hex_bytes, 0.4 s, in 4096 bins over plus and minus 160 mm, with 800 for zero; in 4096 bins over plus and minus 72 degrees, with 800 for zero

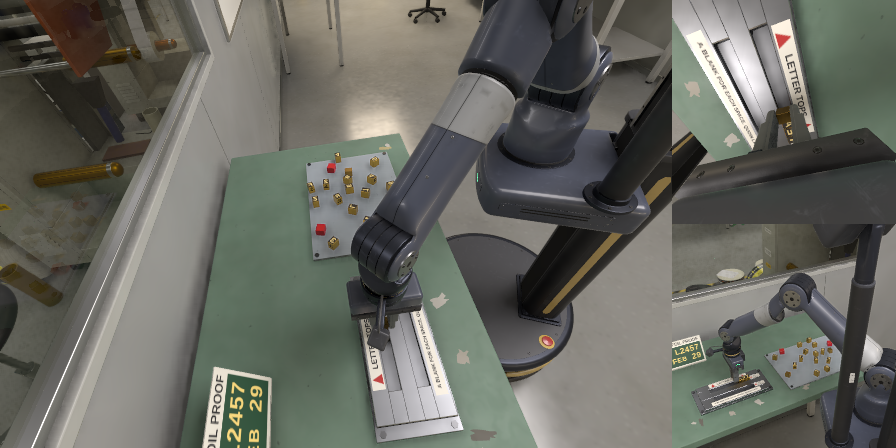R 31 551 241, 0 100 0, -99 0 -11, 20. Base. Camera 594, -7 75 66, 100 10 0

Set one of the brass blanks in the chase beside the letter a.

7F17FF8A6800800800FFF800800800
